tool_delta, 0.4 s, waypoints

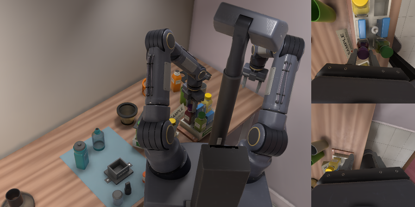R 506 1131 1335, 0 100 0, 88 0 -48, 58. L 214 1192 1249, 0 100 0, 58 0 -81, 33. Base. Camera 2092, 2 68 73, 100 -4 0

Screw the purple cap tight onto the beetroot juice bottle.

R500500500501500501500 L500500502500500579495 B500500500
